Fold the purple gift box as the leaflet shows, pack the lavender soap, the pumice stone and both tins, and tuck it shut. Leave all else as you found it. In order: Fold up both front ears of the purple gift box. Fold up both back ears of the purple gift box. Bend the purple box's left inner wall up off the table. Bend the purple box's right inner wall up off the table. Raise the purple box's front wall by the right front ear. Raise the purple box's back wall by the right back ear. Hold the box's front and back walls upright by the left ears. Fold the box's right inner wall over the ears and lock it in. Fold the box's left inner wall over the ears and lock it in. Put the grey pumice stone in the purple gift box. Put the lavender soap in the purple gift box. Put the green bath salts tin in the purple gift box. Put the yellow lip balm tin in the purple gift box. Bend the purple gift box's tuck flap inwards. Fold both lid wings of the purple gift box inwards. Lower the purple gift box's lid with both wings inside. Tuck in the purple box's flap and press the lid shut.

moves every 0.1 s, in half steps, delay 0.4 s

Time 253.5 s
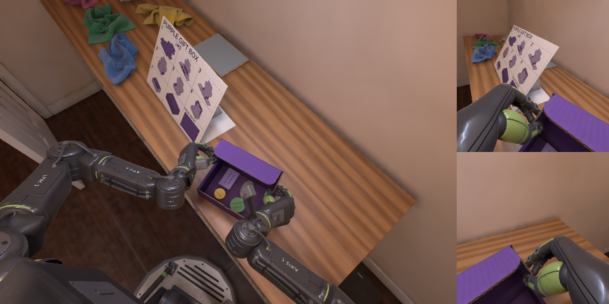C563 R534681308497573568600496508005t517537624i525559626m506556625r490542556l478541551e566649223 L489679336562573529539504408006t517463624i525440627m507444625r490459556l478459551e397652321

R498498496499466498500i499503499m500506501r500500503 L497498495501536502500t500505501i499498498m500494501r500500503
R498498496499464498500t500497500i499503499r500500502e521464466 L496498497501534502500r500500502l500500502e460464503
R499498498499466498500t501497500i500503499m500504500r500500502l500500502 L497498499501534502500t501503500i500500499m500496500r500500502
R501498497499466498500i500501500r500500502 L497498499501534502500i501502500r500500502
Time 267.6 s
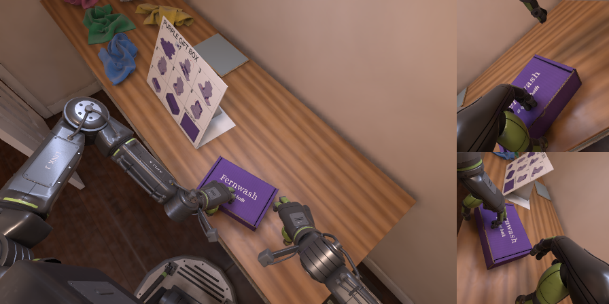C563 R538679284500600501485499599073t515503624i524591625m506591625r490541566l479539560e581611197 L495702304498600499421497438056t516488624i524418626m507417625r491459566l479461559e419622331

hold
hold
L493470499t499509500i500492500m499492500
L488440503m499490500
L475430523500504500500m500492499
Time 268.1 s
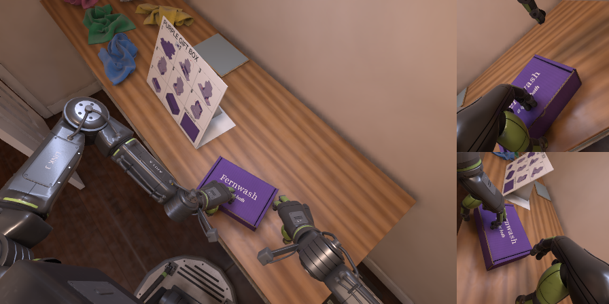C563 R537679285500600501485499599073t515503624i524591625m506591625r490541566l479539560e581611198 L495702304498600498421497438056t516488624i524418626m507417626r491459566l479461559e419622331

L455440541499508498500t500503500m500498500e427444510
L438452556501510497500e401442506
L428462562501512497500m500501500
L426466563501512497500
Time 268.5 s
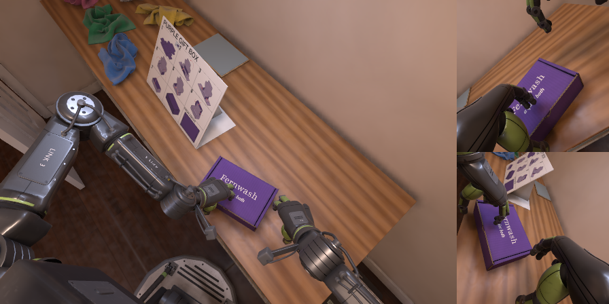C563 R537679285500600501485499599073t515503624i524591625m506591625r490541566l479539560e581611198 L492693305497600498421497439072t515496624i524410626m506408625r491459566l479461559e415616333

L429464564501512497500
L428464562502512499500e403460468
L433466560502512499500e411468465
L460480537e447494476
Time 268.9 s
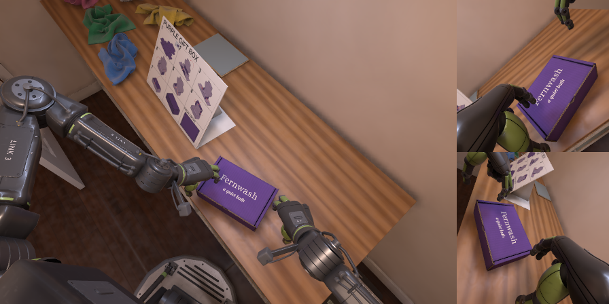C563 R537679285500600501485499599073t515503624i524591625m506591625r490541566l479539560e581611198 L478684319499600499416499446073t515497624i524410626m506409625r491459566l479461559e391606332

R499498498 L485492511e483500492
hold
hold
hold
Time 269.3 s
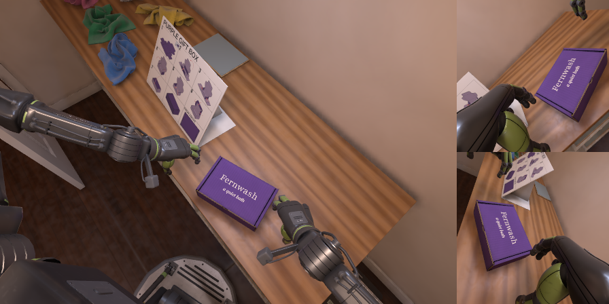C563 R537679285500600501485499599073t515503624i524591625m506591625r490541566l479539560e581611198 L466678330500600500412500452073t515497624i524410626m506410625r491459566l479461559e375600326

hold
L498500496
hold
hold
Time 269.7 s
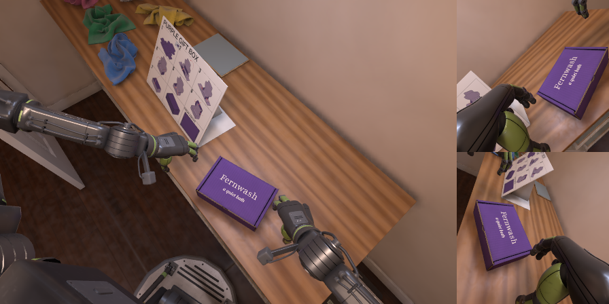C563 R537679285500600501485499599073t515503624i524591625m506591625r490541566l479539560e581611198 L466678331500600500412500452073t515497624i524410626m506410625r491459566l479461559e373600325

hold
hold
hold
hold
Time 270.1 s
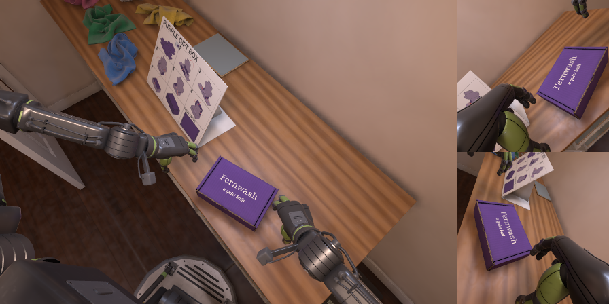C563 R537679285500600501485499599073t515503624i524591625m506591625r490541566l479539560e581611198 L465678330500600500412500452073t515497624i524410626m506410625r491459566l479461559e373600325

hold
hold
hold
hold
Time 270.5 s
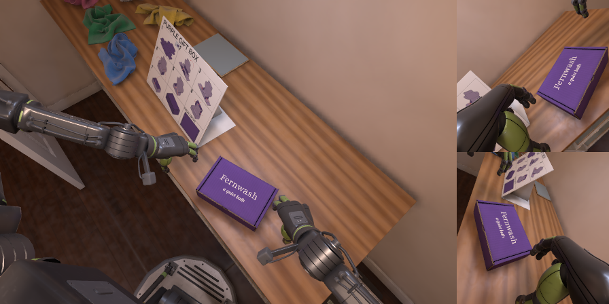C563 R537679285500600501485499599073t515503624i524591625m506591625r490541566l479539560e581611198 L466678330500600500412500452073t515497624i524410626m506410625r491459566l479461559e373600325

hold
hold
hold
hold
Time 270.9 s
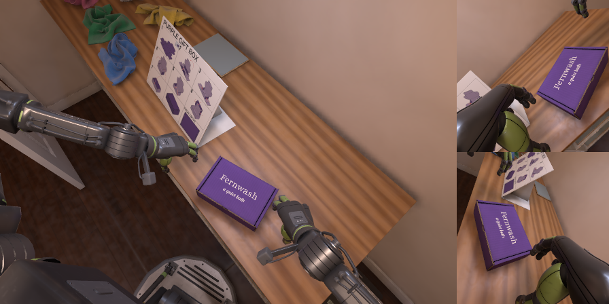C563 R537679285500600501485499599073t515503624i524591625m506591625r490541566l479539560e581611198 L466678330500600500412500452073t515497624i524410626m506410625r491459566l479461559e373600325

done
